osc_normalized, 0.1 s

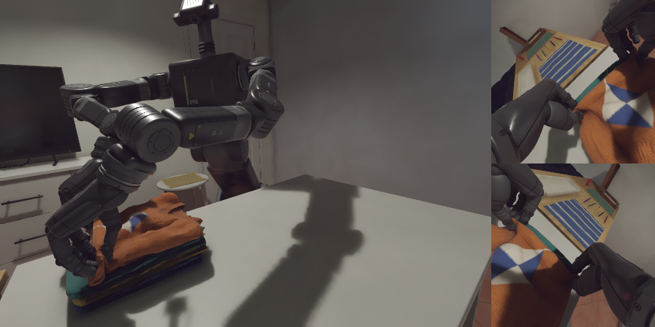R 558 -34 83, 4 6 -100, 93 -36 2, 5, tips 8 30 124, 21 48 125, 4 52 128, -13 50 123, -27 49 109. L 651 99 83, -3 -5 -100, -66 76 -2, 2, tips 21 -32 125, 22 -51 126, 4 -47 125, -13 -47 122, -28 -49 110. Base. Camera 859 439 293, -92 -33 -22, -32 94 -7

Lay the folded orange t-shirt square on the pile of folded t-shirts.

[0.003, -0.002, 0.002, 0.000, 0.000, 0.000, 0.99, 0.000, 0.000, 0.000, 0.000, 0.000, 0.000, 0.000, 0.000, 0.000, 0.000, 0.000, 0.000, 0.000, 0.000, 0.000, 0.002, -0.003, 0.000, 0.000, 0.000, 0.000, 1.00, 0.000, 0.000, 0.000, 0.000, 0.000, 0.000, 0.000, 0.000, 0.000, 0.000, 0.000, 0.000, 0.000, 0.000, 0.000, 0.000, 0.000, 0.000]
